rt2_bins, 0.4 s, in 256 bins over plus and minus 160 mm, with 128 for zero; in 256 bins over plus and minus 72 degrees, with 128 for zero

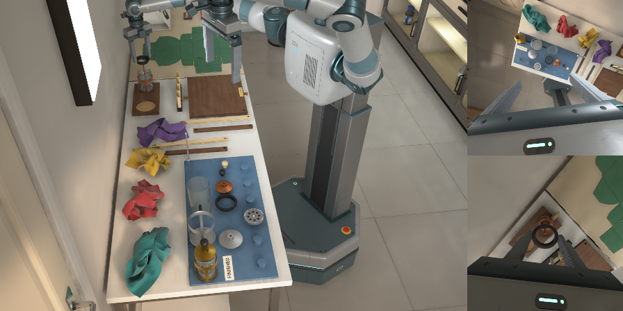R 467 -788 198, 0 0 -100, -99 -14 0, 69. L 584 142 647, 0 0 -100, 0 -100 0, 128. Base. Camera 1216 1159 1377, -41 -62 -67, -83 56 -1

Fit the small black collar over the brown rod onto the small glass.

0 128 128 108 128 128 128 126 128 128 128 128 128 128 0 128 128 128
